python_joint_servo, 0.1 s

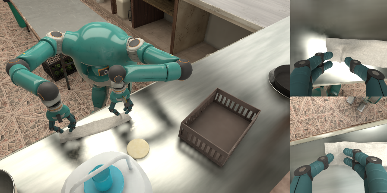R joints 121 35 -69 69 96 -100 -63, 567 -7 43, -1 0 -100, -57 82 0, 20, tips 0 -19 146, 12 18 146, -12 18 147. L joints 106 79 -57 120 -74 99 13, 429 217 42, -1 0 -100, 58 -81 0, 25, tips 0 21 146, 12 -20 146, -12 -21 147. Torso joints 386. Camera 1063 427 816, -69 -11 -71, -15 99 0
right.servo_j([2.120, 0.609, -1.205, 1.210, 1.673, -1.750, -1.098])
right.gripper.move(0.020)
right.move_thumb(0.000, -0.019, 0.146)
right.move_index(0.012, 0.018, 0.146)
right.move_middle(-0.012, 0.018, 0.147)
left.servo_j([1.851, 1.383, -1.000, 2.094, -1.295, 1.733, 0.235])
left.gripper.move(0.025)
left.move_thumb(0.000, 0.021, 0.146)
left.move_index(0.012, -0.020, 0.146)
left.move_middle(-0.012, -0.021, 0.147)
torso.move(0.386)

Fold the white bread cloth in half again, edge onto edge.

right.servo_j([2.144, 0.606, -1.193, 1.187, 1.685, -1.778, -1.106])
right.gripper.move(0.021)
left.servo_j([1.880, 1.379, -0.985, 2.071, -1.266, 1.768, 0.232])
left.move_thumb(0.000, 0.022, 0.146)
left.move_index(0.012, -0.020, 0.147)
